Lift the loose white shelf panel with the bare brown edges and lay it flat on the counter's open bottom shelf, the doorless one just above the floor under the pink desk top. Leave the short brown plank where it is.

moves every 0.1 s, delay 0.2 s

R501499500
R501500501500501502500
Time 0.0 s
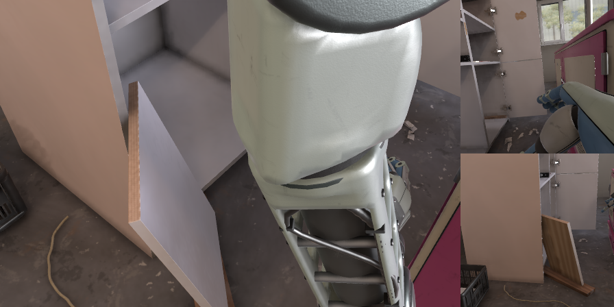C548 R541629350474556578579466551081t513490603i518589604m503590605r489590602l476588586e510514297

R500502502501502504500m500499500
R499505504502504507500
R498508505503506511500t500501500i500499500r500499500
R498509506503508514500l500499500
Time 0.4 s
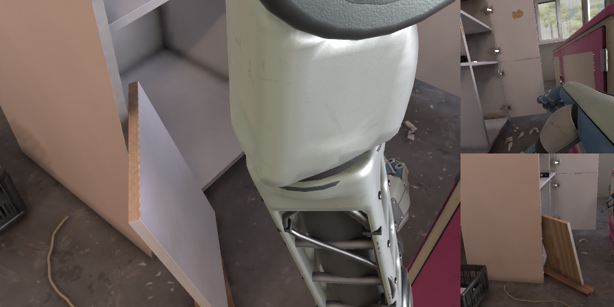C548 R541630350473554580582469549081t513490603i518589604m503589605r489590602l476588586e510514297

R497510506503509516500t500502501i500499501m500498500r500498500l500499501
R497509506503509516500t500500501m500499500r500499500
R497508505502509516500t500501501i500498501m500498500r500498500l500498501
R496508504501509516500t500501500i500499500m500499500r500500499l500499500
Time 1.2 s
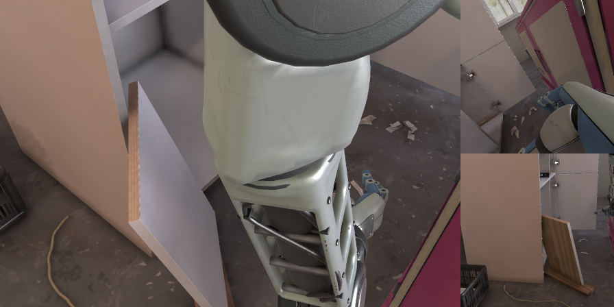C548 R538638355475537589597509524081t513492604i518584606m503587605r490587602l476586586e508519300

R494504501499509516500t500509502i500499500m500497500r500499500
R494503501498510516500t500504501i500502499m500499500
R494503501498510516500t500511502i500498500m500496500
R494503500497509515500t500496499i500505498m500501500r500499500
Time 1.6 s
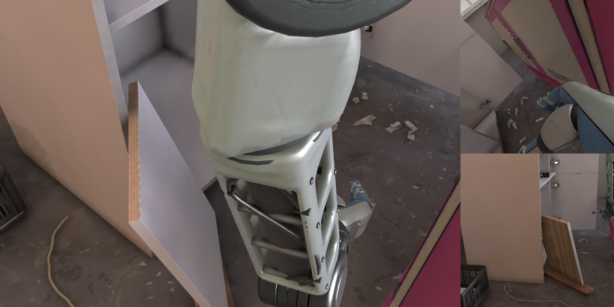C548 R535641356480533592594532509074t513497605i517580607m503585605r490586602l477585588e508517302

R493502499497509515500t500495499i500507498m500501500l500501500
R493501500497510515500i500507498m500501500e502487510
R493500500496510515500r500499500l500499500
R492500499495509516500t500502500m500499500
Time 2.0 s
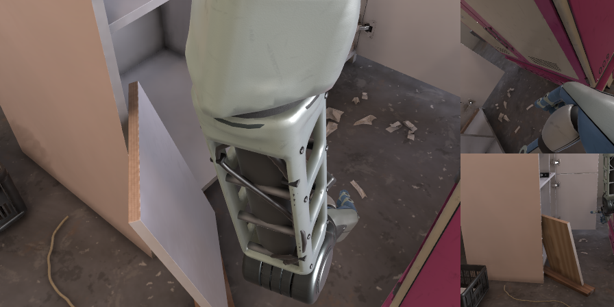C548 R532642356486533593584553494075t513496605i517582606m503585605r490586602l477585587e509512304

R492500498495509516500t500512502i500499500m500496500r500499500
R491499497495510515500t500502501i500504499m500499500
R491498497495510514500t500509501i501500500m500497500r500499500l500500501
R491497498494510515500t500494498i501503498m500501500
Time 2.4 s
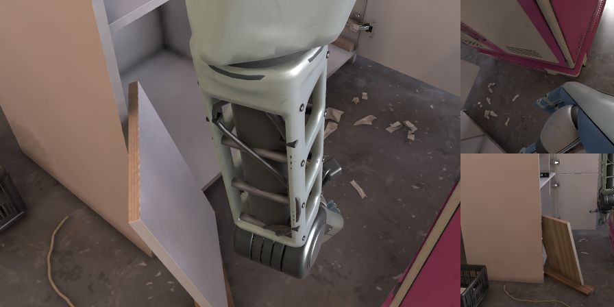C548 R529643355491537592568570478068t513501606i517580607m503583605r490585602l477584588e510506307

R491497498494509515500t500501500i500501500m500498500r500499500l500499501
R491497497494509514500t500510500i500497501m500496500r500499500
R490496496493510514500t500497499i500501499m500499500r500498500l500501500
R490496497493510514500t500497499l500499500
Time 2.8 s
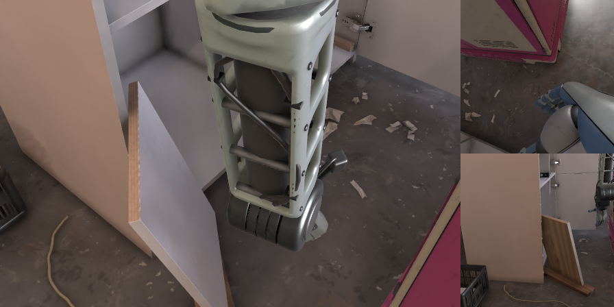C548 R525643354496544590547580463070t513500605i518583606m503582605r490584602l477583588e513500308

R489495497493510514500t500492499
R489495496493510514500i500502498
R489494496492510513500i500502499r500499500l500501500
R488494497492510513500i500503499
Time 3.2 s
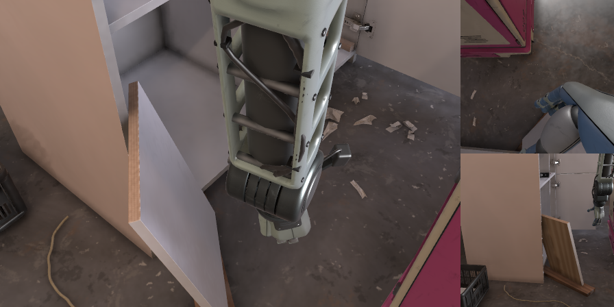C548 R520642352499553585523583448069t513499605i518580607m503581605r490582602l477580590e516495305

R488494497492510513500t500501500i500503498m500499500r500499500
R488494496491510513500i500504498
R487493496491511513500i500508498r500498500l500499500
R486493497491511512500t500514501i500501500m500496500
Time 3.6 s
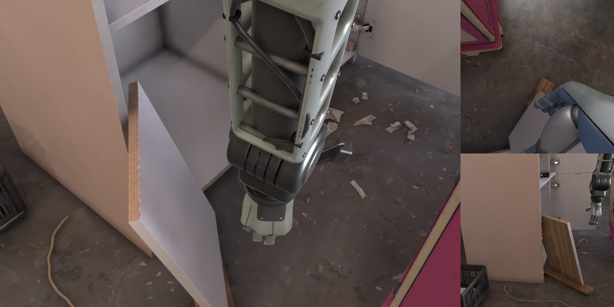C548 R515640350501564577498577436069t513498605i517579607m503581605r490581602l477581589e519491300

R486492497491511512500t500501500i500503499m500498500l500499501
R486492498491511511500i500500499
R486492498491511511500t500495499i500501499r500499500l500499501
R485492498490511511500e501494512
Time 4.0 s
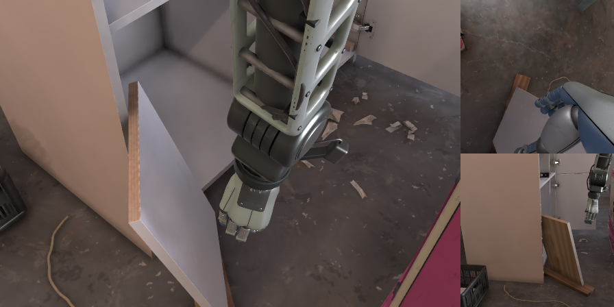C548 R508638348501574567474565429063t513504605i517581607m503578605r490580602l477580590e520488301

R484492498490512510500t500501499i500502498m500499500r500498500e501494515
R483492499490512509500t500504500i500499499m500498500e501493520
R483492500490512509500t501518500i500498500m500494500r500498500l500499501e501493523
R482492501490513509500t500501500i501506498m500499500
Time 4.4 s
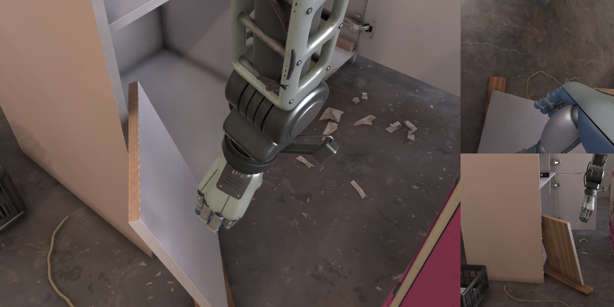C548 R501636346501583555452549427064t513502604i517578607m503578605r490578602l477579590e521485307

R481492501490514508500i501500498l500499501
R479491502490514507500i501503498m500501500
R478492504490514506500i500500498
R477492506491515505500i500500499
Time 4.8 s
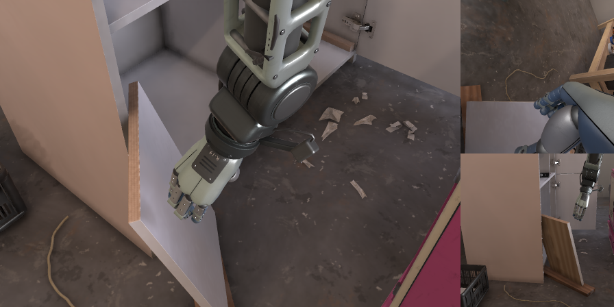C548 R493633346500591542433531433058t513505605i518576607m503576605r490577602l477578591e521482317

R475492508491516503500
R474493510492516502500
R472494513493517500500
R471496516494517498500
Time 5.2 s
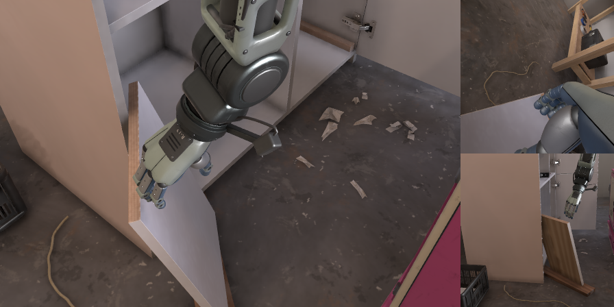C548 R482630348503596529417519447060t512504604i518576606m503575605r490577602l477576591e521480328

R469496520496517497500
R469498522498516495500
R469499524499515493500
R475500523500512493500
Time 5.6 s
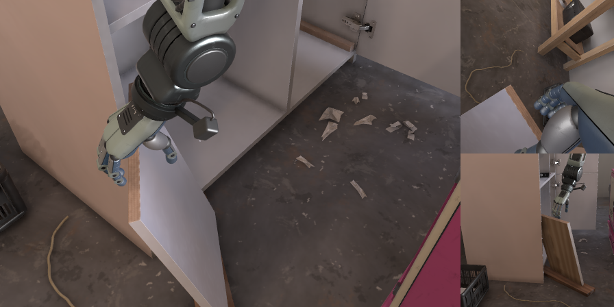C548 R469629355513597520407519469060t512504604i518576606m503575605r490577602l477576591e522481341

R483500517501508495500
R491499509501504498500
hold
hold
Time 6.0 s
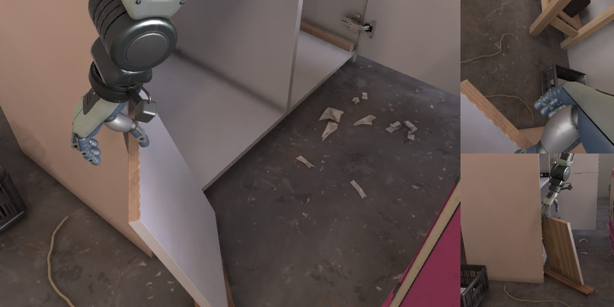C548 R459629363525595518405528484060t512504604i518576606m503575605r490577602l477576591e522486355

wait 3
R501498500
R501497500
hold
hold
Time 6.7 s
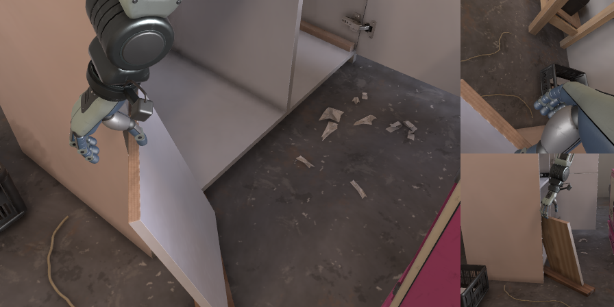C548 R459629363525595518405528484060t512504604i518576606m503575605r490577602l477576591e522486356

Rt500501500m500499500r500499500l500499500
R502499503t500505500i500496500m500495500r500494500l500496500
R504500507i500492500l499496500
R507506511500501500500t500505500i500491500m500495500r500494500l499498499
